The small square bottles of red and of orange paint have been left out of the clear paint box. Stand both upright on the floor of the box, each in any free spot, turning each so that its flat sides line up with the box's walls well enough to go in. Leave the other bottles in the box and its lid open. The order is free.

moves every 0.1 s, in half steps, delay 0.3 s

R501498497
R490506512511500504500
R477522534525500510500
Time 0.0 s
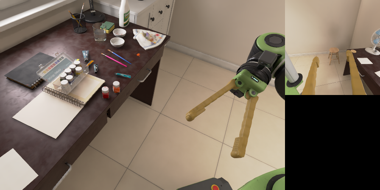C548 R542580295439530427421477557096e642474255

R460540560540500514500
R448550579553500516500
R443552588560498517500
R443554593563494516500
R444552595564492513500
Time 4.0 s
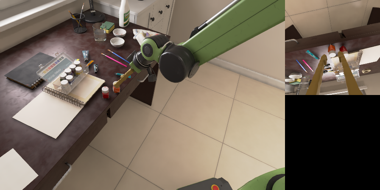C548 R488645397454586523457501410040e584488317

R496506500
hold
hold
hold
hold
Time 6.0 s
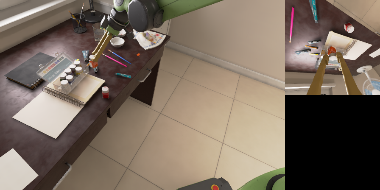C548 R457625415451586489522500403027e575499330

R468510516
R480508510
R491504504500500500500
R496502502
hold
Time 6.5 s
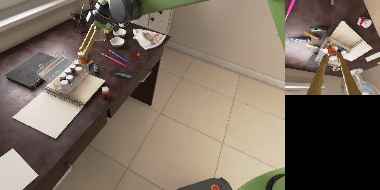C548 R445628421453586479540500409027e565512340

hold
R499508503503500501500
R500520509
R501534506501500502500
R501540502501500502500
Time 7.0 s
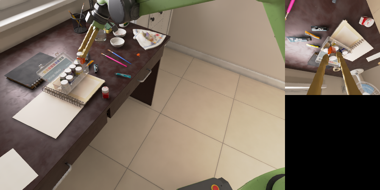C548 R444629422453586480541500409027e565513341

R499546498
R500546500
R502536499
R502526499
R499516498
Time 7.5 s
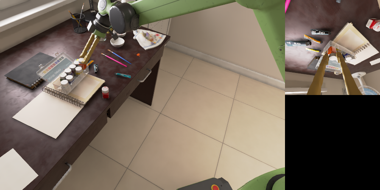C548 R444641423452586480541501409027e562518344

R499508498500498500510
R501502497500498500507
hold
hold
hold
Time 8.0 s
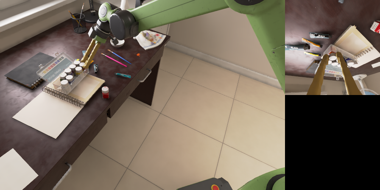C548 R444645423452586480541501409031e561520345

hold
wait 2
R503476496502506499500
R506452490500514500500
R523444471500528500500
R540454454500542500522
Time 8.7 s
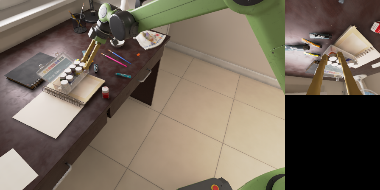C548 R444645423452586480541501409034e561519344

R554466438501552502500
R561482430501556502500
R562492427500556500500
R566496425500556500500
R567502427499554498500
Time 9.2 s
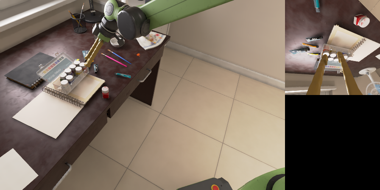C548 R454634413448585498507502400038e573499328

R563508429499554498500
R551512441500546500500
R537514457500534500500
R523514475497520499500
R512510483497510499500
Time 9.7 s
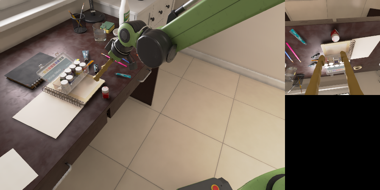C548 R471635394453585524458502409056e582487311

R507508492499504498500
R504504494
hold
hold
R491522500497500499500
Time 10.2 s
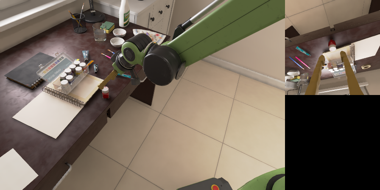C548 R475638389456585530446502416056e582486309

R483544502
R482544504
R490528503499500498462
R495516503
R496510502
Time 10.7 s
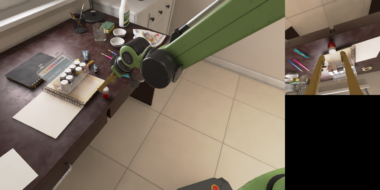C548 R473644389457585529446501416056e576490313

R499500498
hold
R499498498
hold
hold
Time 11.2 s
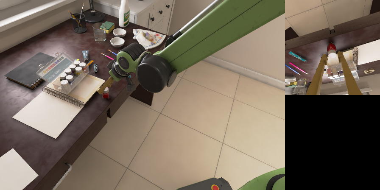C548 R472648390457586529446501416029e574492314

hold
R493472499501494502500
R481442498501488502500
R465418497500472500500
R448410499500454500500
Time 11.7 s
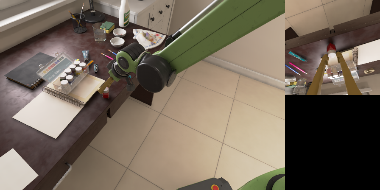C548 R472647390457586528447501415028e575491314

R429418501501446502500
R413434500501444502500
R398462501501444502500
R394482501501444502500
R390494503501444502500
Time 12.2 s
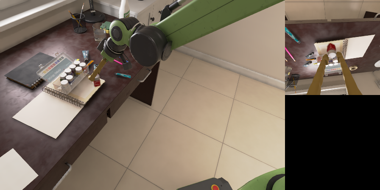C548 R458627390451586512479501402028e579489312

R392500502499446503500
R408506503499454503500
R429512501501466502500
R457512499501480502500
R477512498
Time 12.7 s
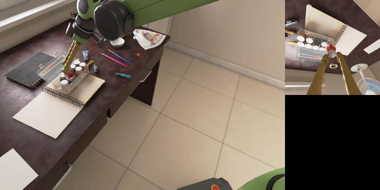C548 R430624391452587486529501404028e561505324

R488506499
hold
R499500498
hold
hold
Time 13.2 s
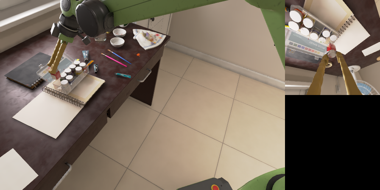C548 R421628392454586480541501409028e555511327

hold
R499506503
R499518507
R499534507
R501542502
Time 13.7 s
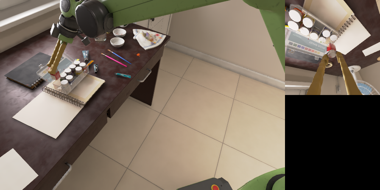C548 R421628392454586480541501409028e555511327

R500546500
R502544499
R499536498
R499524498
R501514497
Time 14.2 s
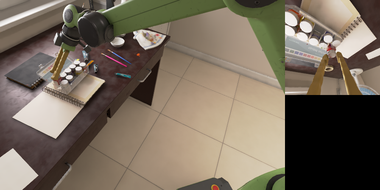C548 R421640393453586480541501409028e552517330

R501510497500502500510
R501504497500502500506
hold
R500498500
hold
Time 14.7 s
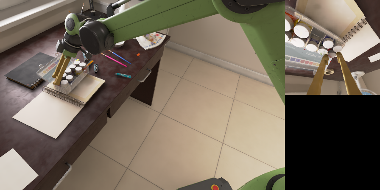C548 R421645393453586480540501408034e550519331

hold
hold
R503474496
R507448496500500500526
R525428497
R543420497
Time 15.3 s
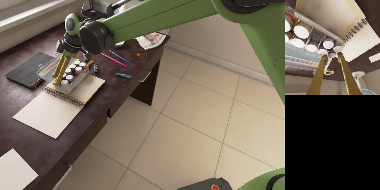C548 R421644393453586480540501408034e551518331

R560418495
R565428492
R557444494
R542458495
R523478497
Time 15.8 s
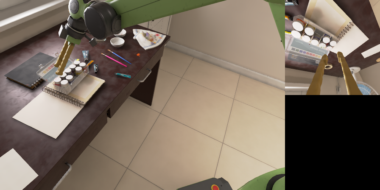C548 R431625393453586480540501408034e563504325

hold
hold
hold
hold
hold
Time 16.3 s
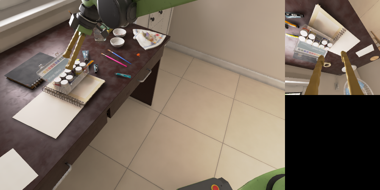C548 R438618392453586480540501408060e568499323

hold
hold
hold
hold
hold
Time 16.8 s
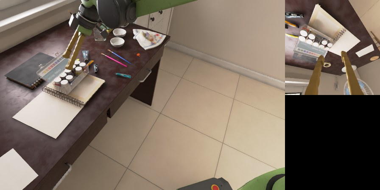C548 R438618392453586480540501408060e568499323

hold
hold
hold
hold
hold
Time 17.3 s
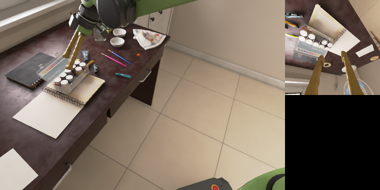C548 R438618392453586480540501408060e568499323

done
